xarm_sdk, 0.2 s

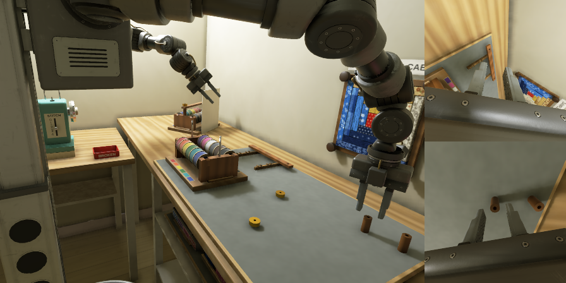R 586 -511 878, 1 0 -100, 28 -96 0, 36. L 581 194 1036, 61 -36 -71, 62 -34 71, 30. Base. Camera -32 -771 1206, 51 80 -31, 85 -52 4
right.set_servo_cartesian([585.8, -510.9, 878.1, 179.9, -0.3, 16.0])
right.set_gripper_position(278)
left.set_servo_cartesian([581.0, 193.9, 1036.4, 135.0, 0.8, 60.5])
left.set_gripper_position(229)
base.move(0.0, 0.0, 0.0)

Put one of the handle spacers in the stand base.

right.set_servo_cartesian([585.4, -510.2, 855.9, 179.9, -0.3, 16.0])
left.set_servo_cartesian([581.1, 194.0, 1036.3, 135.0, 0.8, 60.5])
